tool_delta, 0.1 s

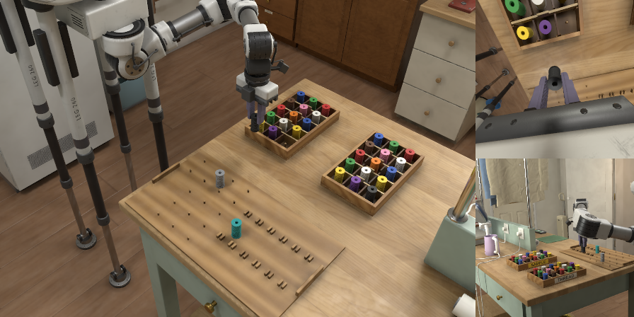R 57 823 1046, 0 100 -1, 73 -1 -69, 25. Base. Camera 1874, 1 69 73, 100 -1 0

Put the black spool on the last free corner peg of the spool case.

R547529504500501500475 B500500500
